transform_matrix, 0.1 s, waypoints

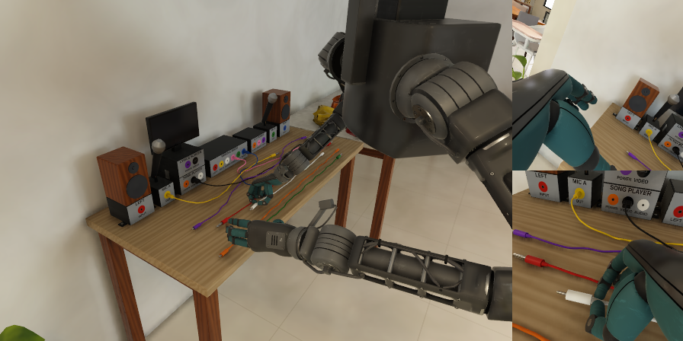R 282 -316 22, 32 35 -88, 73 -68 0, 0, tips 18 36 106, 20 53 108, 7 44 66, -10 42 58. L 348 100 247, 9 -89 -44, -99 -2 -15, 96, tips 15 12 123, 21 -106 124, 4 -106 125, -13 -107 122. Base. Camera 447 744 726, -14 -88 -46, -99 16 -1
right matrix: 0.603 0.731 0.319 0.282 0.643 -0.682 0.348 -0.316 0.472 -0.005 -0.882 0.022; gripper: 0.000; thumb: 0.018 0.036 0.106; index: 0.020 0.053 0.108; middle: 0.007 0.044 0.066; ring: -0.010 0.042 0.058
left matrix: -0.129 -0.988 0.086 0.348 -0.451 -0.019 -0.892 0.100 0.883 -0.154 -0.443 0.247; gripper: 0.096; thumb: 0.015 0.012 0.123; index: 0.021 -0.106 0.124; middle: 0.004 -0.106 0.125; ring: -0.013 -0.107 0.122
base: 0.000 0.000 0.000

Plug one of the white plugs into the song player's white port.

right matrix: 0.600 0.734 0.320 0.282 0.645 -0.680 0.350 -0.316 0.474 -0.004 -0.880 0.029; thumb: 0.018 0.038 0.106; index: 0.020 0.051 0.106; ring: -0.010 0.042 0.060
left matrix: -0.128 -0.988 0.086 0.348 -0.451 -0.019 -0.893 0.100 0.883 -0.153 -0.443 0.247
base: 0.000 0.000 0.001
